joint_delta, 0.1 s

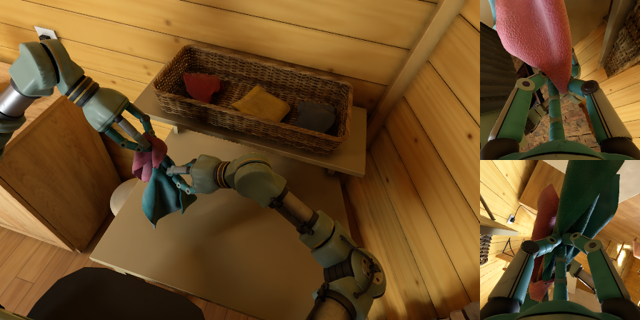R joints 67 31 -63 112 101 -62 -83, 481 60 273, 12 84 -54, -99 14 0, 4, tips 0 -6 148, 9 7 147, -10 8 148. L joints 74 42 -41 108 140 -106 -82, 473 108 383, 6 -71 -71, 100 0 9, 4, tips 0 7 148, 12 -5 147, 5 -9 141. Torso joints 347. Base. Camera 118 -174 874, 60 13 -79, 29 -95 7

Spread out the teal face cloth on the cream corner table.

R500500500500500500500547t500537471i461476458m540475458 L501500500500501500500545t500463470i460522459m524526468 B500500500
